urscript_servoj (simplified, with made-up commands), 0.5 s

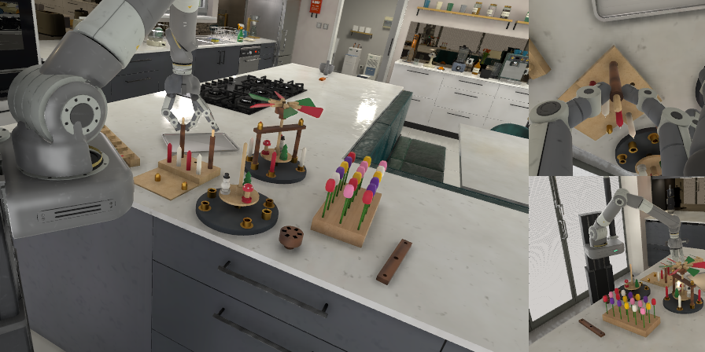R joints -22 42 35 92 -49 63 72, 478 433 145, 6 -1 -100, 94 -33 6, 9, tips 0 -18 175, 30 104 171, 0 14 177, -30 106 171. Torso joints 880. Base. Camera -23 -698 569, 56 71 -43, 82 -56 14
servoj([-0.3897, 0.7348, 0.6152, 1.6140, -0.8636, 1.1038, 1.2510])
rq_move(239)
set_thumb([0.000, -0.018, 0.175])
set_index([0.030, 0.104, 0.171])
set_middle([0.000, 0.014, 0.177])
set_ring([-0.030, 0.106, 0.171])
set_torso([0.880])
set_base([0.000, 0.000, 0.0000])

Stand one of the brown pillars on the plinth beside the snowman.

servoj([-0.3260, 0.5901, 0.6528, 1.6270, -0.8012, 1.2282, 1.1211])
rq_move(255)
set_thumb([0.000, 0.008, 0.161])
set_index([0.030, 0.096, 0.175])
set_middle([0.000, -0.027, 0.153])
set_ring([-0.030, 0.099, 0.175])
set_base([0.000, 0.000, 0.0002])
